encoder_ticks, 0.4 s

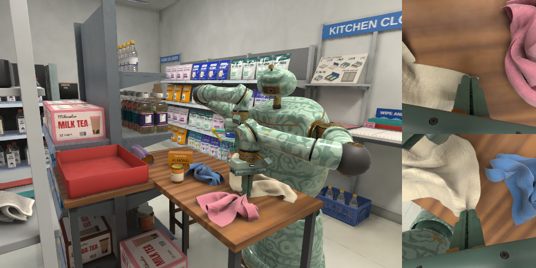R joints 140 6 -91 97 -97 108 5, 455 41 125, 0 0 -100, 77 -63 0, 1. L joints 111 42 -81 111 134 -121 3, 537 173 13, 1 0 -100, 95 -31 1, 2. Torso joints 105. Base. Camera 1109 714 374, -56 -80 -20, -82 57 2
3643,2119,1015,3154,947,3279,2106,1,3316,2525,1126,3312,3568,667,2081,2,105,0,0,2048

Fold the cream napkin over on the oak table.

3664,2112,1012,3158,938,3274,2020,0,3389,2572,1119,3344,3622,650,2135,0,105,0,0,2048
